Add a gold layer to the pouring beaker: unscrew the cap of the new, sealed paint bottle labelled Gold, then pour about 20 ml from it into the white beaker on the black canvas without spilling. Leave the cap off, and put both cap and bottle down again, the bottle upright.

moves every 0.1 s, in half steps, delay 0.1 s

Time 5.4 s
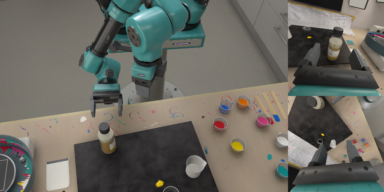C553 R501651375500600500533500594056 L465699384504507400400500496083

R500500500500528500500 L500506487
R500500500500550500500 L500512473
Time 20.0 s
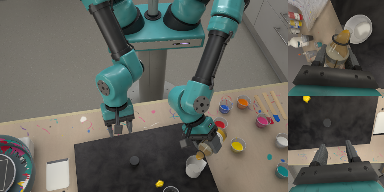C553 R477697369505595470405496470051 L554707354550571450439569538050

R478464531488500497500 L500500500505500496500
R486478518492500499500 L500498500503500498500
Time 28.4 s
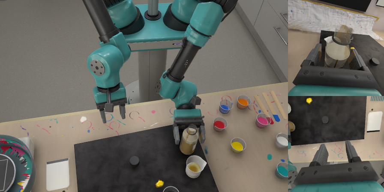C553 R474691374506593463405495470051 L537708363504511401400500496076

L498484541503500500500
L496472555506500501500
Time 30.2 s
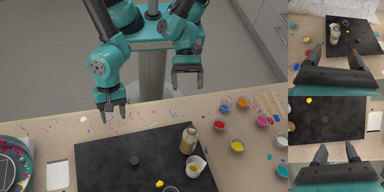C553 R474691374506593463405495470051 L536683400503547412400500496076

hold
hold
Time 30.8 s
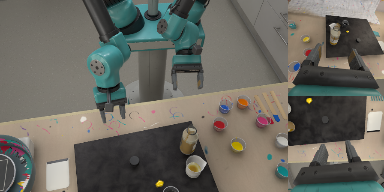C553 R474691374506593463405495470051 L536683400503547412400500496076

hold
hold
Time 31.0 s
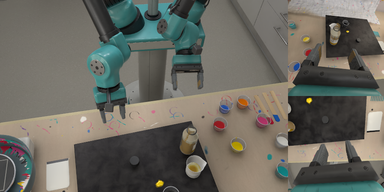C553 R474691374506593463405495470051 L536683400503547412400500496076

hold
hold
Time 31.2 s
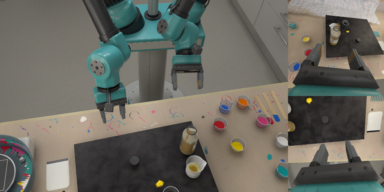C553 R474691374506593463405495470051 L536683400503547412400500496076

done
